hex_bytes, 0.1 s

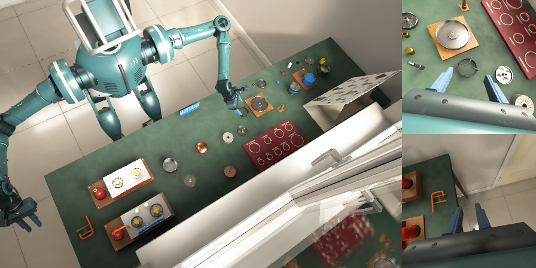R -558 1166 76, 30 82 -50, -86 1 -50, 29. L 329 1239 700, 57 82 -6, -11 0 -99, 72. Base. Camera 1299, 9 92 39, 100 -9 0

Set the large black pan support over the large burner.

800800800800800800BD180B7FB855800800800587800800800
